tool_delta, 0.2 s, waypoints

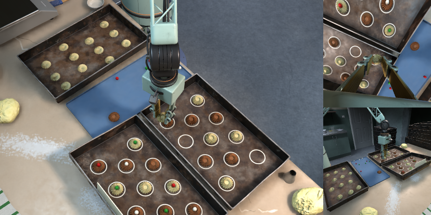R 13 1151 711, -1 100 1, -83 -1 55, 36. Base. Camera 2111, 1 84 54, 100 -1 0

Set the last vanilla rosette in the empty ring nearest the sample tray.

R503445509501501493499 B500500500
